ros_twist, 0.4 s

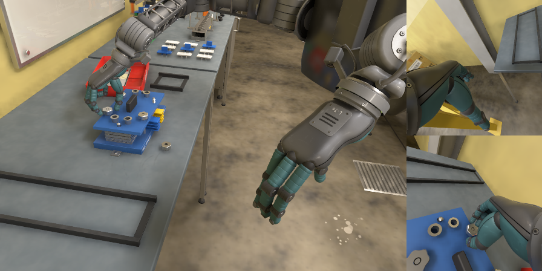R 593 -359 88, -1 0 -100, 100 -10 -1, 34, tips 14 22 124, 24 71 125, 6 71 125, -10 40 64. L 496 235 229, 0 0 -100, -100 0 0, 96, tips 15 12 123, 21 -106 124, 4 -106 125, -12 -107 122. Base. Camera 792 433 533, -46 -69 -56, -85 53 5

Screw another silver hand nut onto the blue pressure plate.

right_twist: {linear: {x: 0.002, y: 0.000, z: 0.003}, angular: {x: 0.01, y: -0.01, z: 1.34}}
right_gripper: {position: 0.033}
right_thumb: {thumb_x: 0.000, thumb_y: 0.000, thumb_z: 0.000}
right_index: {index_x: 0.000, index_y: 0.000, index_z: 0.000}
right_middle: {middle_x: 0.000, middle_y: 0.000, middle_z: 0.000}
right_ring: {ring_x: 0.000, ring_y: 0.000, ring_z: 0.002}
left_twist: {linear: {x: 0.000, y: 0.000, z: 0.000}, angular: {x: 0.00, y: 0.00, z: 0.00}}
left_gripper: {position: 0.096}
left_thumb: {thumb_x: 0.000, thumb_y: 0.000, thumb_z: 0.000}
left_index: {index_x: 0.000, index_y: 0.000, index_z: 0.000}
left_middle: {middle_x: 0.000, middle_y: 0.000, middle_z: 0.000}
left_ring: {ring_x: 0.000, ring_y: 0.000, ring_z: 0.000}
cmd_vel: {linear: {x: 0.000, y: 0.000}, angular: {z: 0.000}}
